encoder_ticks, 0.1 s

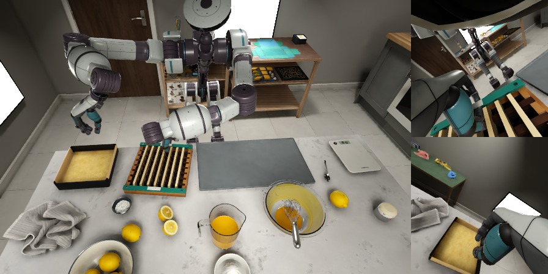R joints 159 66 -121 104 76 -115 123, 650 -538 259, 1 0 -100, -11 -99 0, 15, tips 22 40 153, 30 75 154, 6 76 155. L joints 115 -5 -96 72 -53 98 71, 553 -245 27, -6 3 -100, 99 -13 -6, 6, tips 26 -39 133, 27 -74 135, 9 -56 79. Torso joints 423. Base. Camera 1414 -140 913, -71 8 -70, 10 99 0
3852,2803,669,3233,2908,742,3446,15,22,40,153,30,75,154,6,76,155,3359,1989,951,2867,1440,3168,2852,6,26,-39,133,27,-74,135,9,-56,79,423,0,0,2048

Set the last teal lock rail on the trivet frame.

3852,2803,669,3232,2908,743,3445,15,22,40,153,30,75,154,6,75,155,3357,1985,949,2862,1440,3171,2848,0,26,-45,131,28,-67,132,9,-56,79,423,0,0,2048
